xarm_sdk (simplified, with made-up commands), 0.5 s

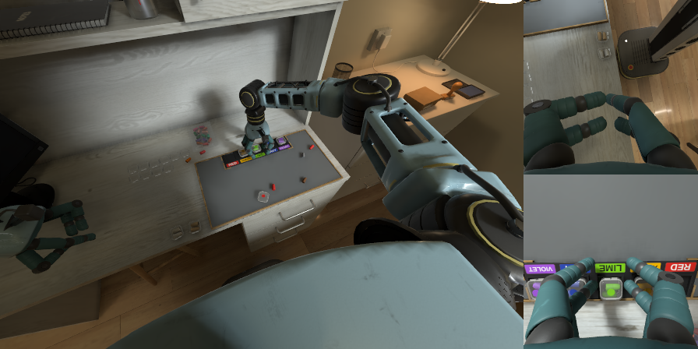R 539 -183 33, -15 0 -99, -1 100 0, 41, tips 19 -29 131, 19 29 131, -19 27 131, -19 -27 131. L 347 296 163, -7 -42 -91, -99 17 -1, 0, tips 1 0 133, 19 -13 105, -19 -13 106, -19 12 106. Base. Head -22 57. Camera 118 -25 559, 50 -20 -84, -37 -93 0
right.set_servo_cartesian([539.2, -182.5, 33.0, 179.8, -8.6, -179.6])
right.set_gripper_position(316)
right.move_thumb(18.6, -28.8, 131.4)
right.move_index(18.6, 28.9, 131.2)
right.move_middle(-18.6, 27.4, 130.9)
right.move_ring(-18.6, -27.2, 130.9)
left.set_servo_cartesian([346.8, 295.7, 162.8, -179.6, -25.2, -100.0])
left.set_gripper_position(0)
left.move_thumb(1.3, -0.4, 132.6)
left.move_index(18.6, -12.8, 105.3)
left.move_middle(-18.6, -12.6, 105.8)
left.move_ring(-18.6, 12.4, 105.5)
base.move(0.0, 0.0, 0.0)
head.move(-21.9, 57.1)

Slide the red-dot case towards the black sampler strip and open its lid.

right.set_servo_cartesian([538.1, -182.0, 48.4, 179.8, -8.6, -179.6])
right.set_gripper_position(317)
right.move_thumb(18.6, -28.8, 131.3)
right.move_index(18.6, 28.7, 131.2)
right.move_middle(-18.6, 28.4, 131.1)
right.move_ring(-18.6, -29.2, 130.9)
left.set_servo_cartesian([346.9, 295.7, 162.8, -179.5, -25.1, -100.1])
left.move_thumb(1.3, 0.0, 133.2)
left.move_index(18.6, -12.9, 105.7)
left.move_middle(-18.6, -12.8, 106.0)
left.move_ring(-18.6, 12.7, 106.3)
base.move(0.1, 0.0, 0.0)
